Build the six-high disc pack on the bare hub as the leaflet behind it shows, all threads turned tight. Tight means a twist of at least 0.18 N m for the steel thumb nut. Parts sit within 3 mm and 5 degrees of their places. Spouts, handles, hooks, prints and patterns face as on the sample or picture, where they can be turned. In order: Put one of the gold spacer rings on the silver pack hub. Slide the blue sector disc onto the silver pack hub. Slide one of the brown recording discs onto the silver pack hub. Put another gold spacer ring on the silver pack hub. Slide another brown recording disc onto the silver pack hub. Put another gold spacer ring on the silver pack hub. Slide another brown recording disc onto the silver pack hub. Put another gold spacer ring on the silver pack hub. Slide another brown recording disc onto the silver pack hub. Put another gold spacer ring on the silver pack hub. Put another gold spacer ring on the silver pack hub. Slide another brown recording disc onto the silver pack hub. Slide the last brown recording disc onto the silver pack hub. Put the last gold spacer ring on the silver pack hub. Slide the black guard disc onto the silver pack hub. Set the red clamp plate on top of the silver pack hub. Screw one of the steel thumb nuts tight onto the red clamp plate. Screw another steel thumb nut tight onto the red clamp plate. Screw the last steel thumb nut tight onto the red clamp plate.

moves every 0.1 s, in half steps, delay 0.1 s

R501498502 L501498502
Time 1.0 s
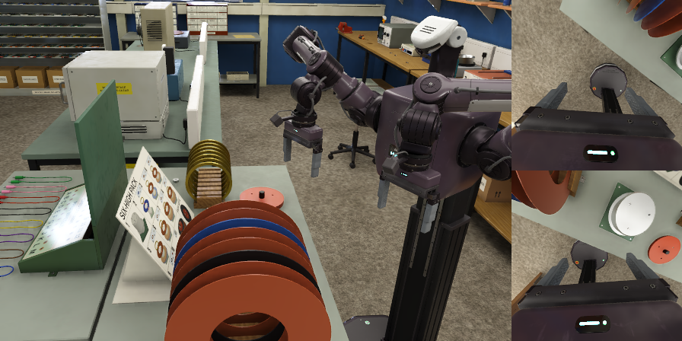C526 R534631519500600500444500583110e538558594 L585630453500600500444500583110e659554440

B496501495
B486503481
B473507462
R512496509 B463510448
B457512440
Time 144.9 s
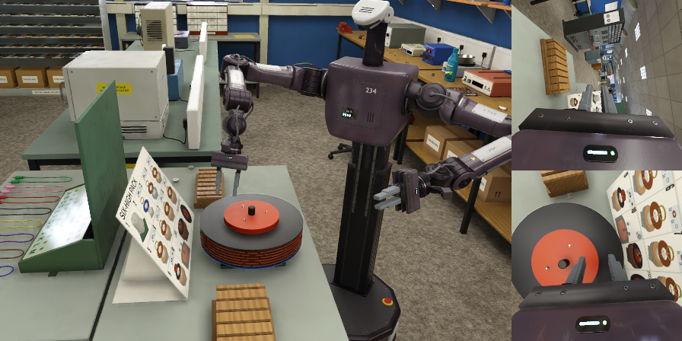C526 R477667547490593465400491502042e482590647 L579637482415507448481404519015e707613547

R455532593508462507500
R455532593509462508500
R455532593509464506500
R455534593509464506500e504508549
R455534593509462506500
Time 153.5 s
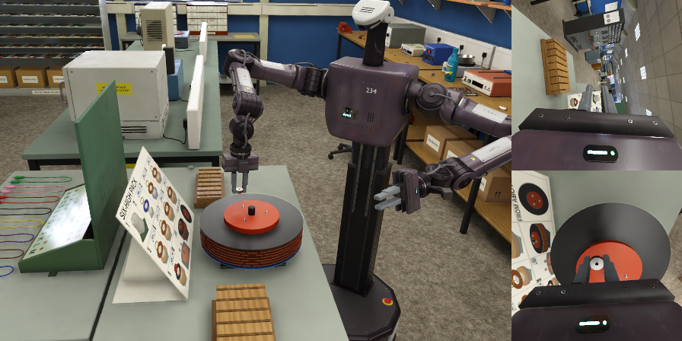C526 R490671556497600496596504529023e486583632 L579637482415507448481404519015e707614547

R512490483505488496500e520488463
R505498494e517486475
R502504499502498499500e511492484
R501506502e504500489
R500506503e502502493
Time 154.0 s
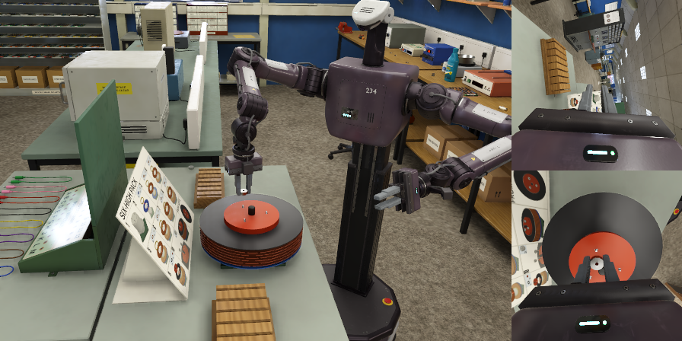C526 R493670552500600500593500537023e491580624 L579637482415507448481404519015e707614547

hold
hold
hold
R500500503
hold
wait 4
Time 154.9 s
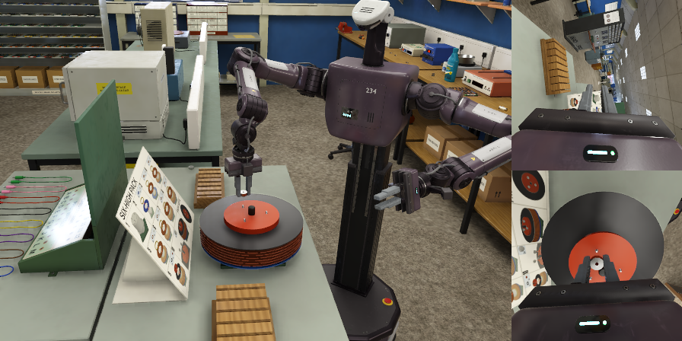C526 R493671552500600500593500537023e491580624 L579637482415507448481404519015e707614547

R501506504
R501516504
R499526506
R499530506
R499528506
R498522504
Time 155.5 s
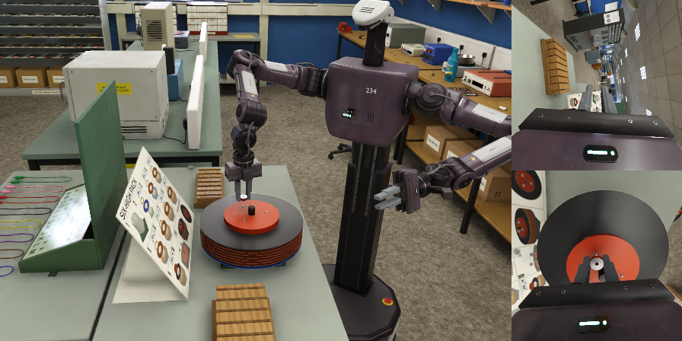C526 R493677553500600500593500537023e490582623 L579637482415507448481404519015e707614547

R500516503
R500512503
R500508503
R501506504
hold
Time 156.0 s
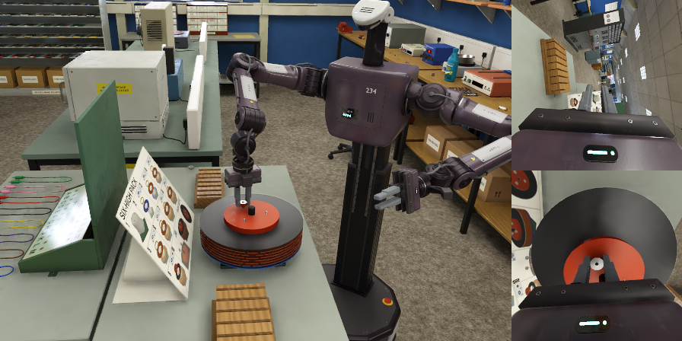C526 R493681553500600500593500537023e490585622 L579637482415507448481404519015e707614547

hold
R501500502498506501500
R503502500498518501500
R502502499498550501500
R502502499498582501500
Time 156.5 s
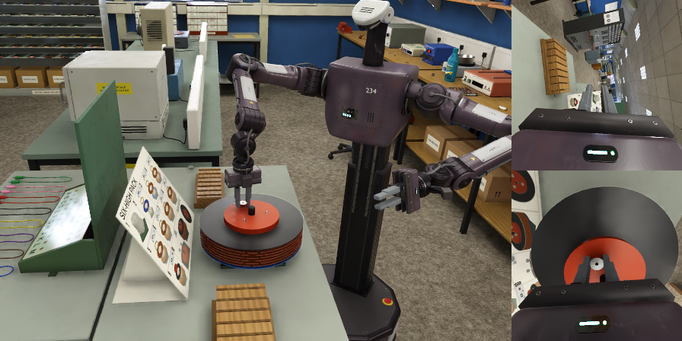C526 R493682553500600500595500531023e490585622 L579637482415507448481404519015e707614547

R502502499498598501500
R500502500500602500500
R500502500500602500500e502504493
R500502500498604501500
R498502501501602502500e502506493
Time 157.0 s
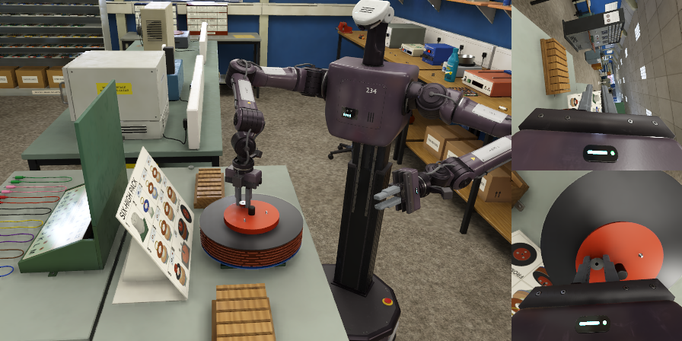C526 R493682553501600500585500447023e489589623 L579637482415507448481404519015e706614547

R498502501501602502500e506498488
R498502501500602500500
R497502502500602500500e504498492
R497502502501602502500
R497502502501604502500e502504493
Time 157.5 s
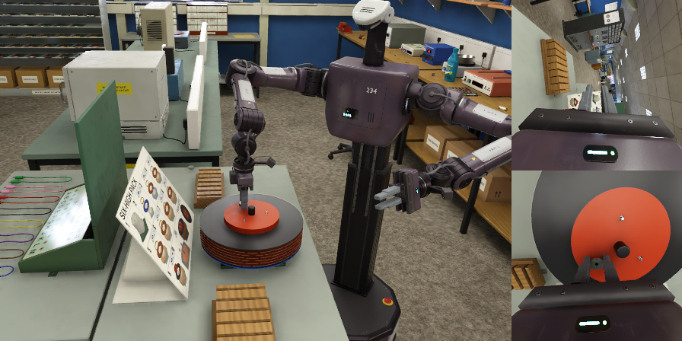C526 R493682552500600500495500400023e489590623 L579637482415507448481404519015e707614547

R496502505500604500500e502502493
R496502505500602500500
R496502505500602500500e504500492
R498502507502602499500
R498502507502602499500e504500492
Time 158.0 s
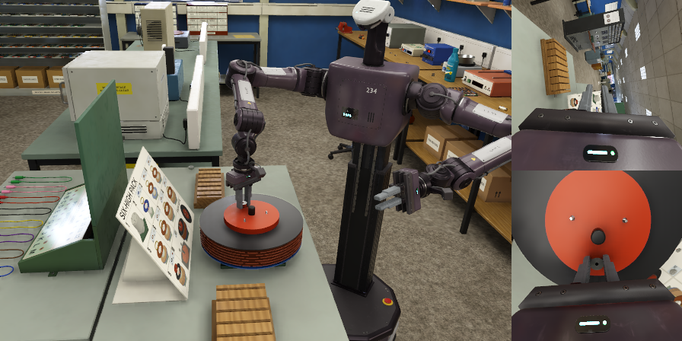C526 R493682552500600499415500448023e489590623 L579637482415507448481404518015e707614547

R499502508500602500500
R500502507502602499500e502504493
R500502507502602499500e504500492
R502502509500602500500
R502502509502602499500e499516496
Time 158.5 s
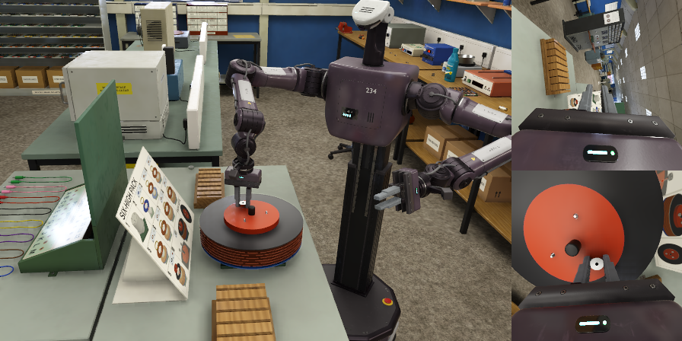C526 R493682552500600500405500532023e489590623 L579637482415507448481404519015e707614547

R503502508500602497500e501508494
R503502508499596498500e502504493
R505502506500560500500e504500492
Re502504493
hold
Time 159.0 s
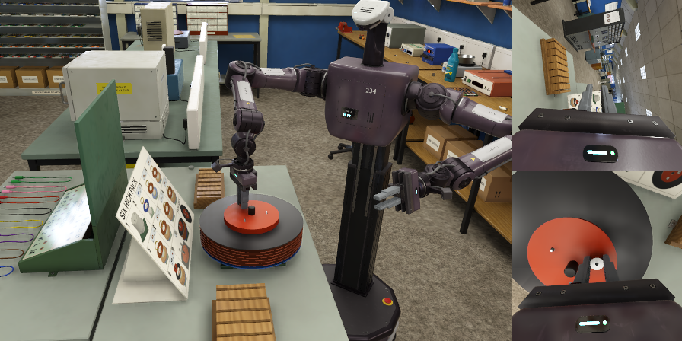C526 R492682552499600500460500592023e488591623 L579637482415507448481404519015e707614547

R505502506499500498500
hold
hold
R505502506499494498510
R505502506499482498508
R505502506500446500500
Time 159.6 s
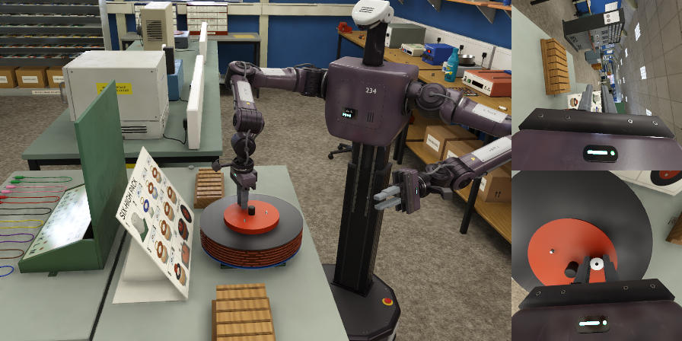C526 R492682552499600500460500592023e488591623 L579637482415507448481404519015e707613547

R505502506500412500500e507488490
R505502506500396497500e508480491
R501498502499394498500e510480487
R500498500500396500500
R500498500500396500500
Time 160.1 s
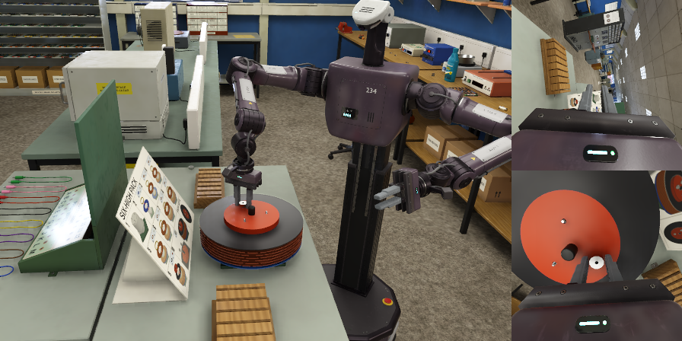C526 R493682553500600500407500537031e489587623 L579637482415507448481404519015e707614547

R500498503500396500500e512478489
R500498503500394500500e508486491
R501498504500394500500
R501500504500396500500e500506497
R500500503499396498500
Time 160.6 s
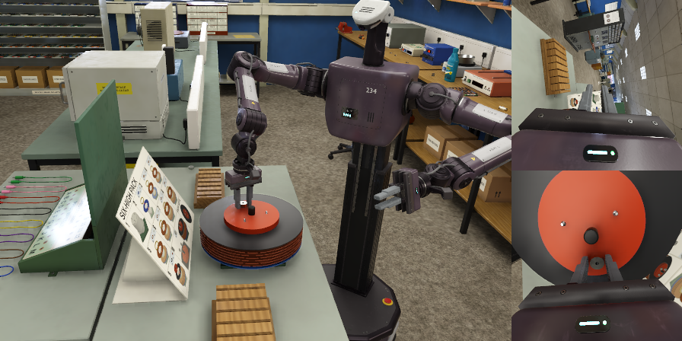C526 R493682552500600501419500442031e491583621 L579637482415507448481404519015e707614547

R498500504499396498500e500504497
R500498503498396501500
R501500504500394500500e502504493
R501498502500394500500
R500498503500396500500e501506494
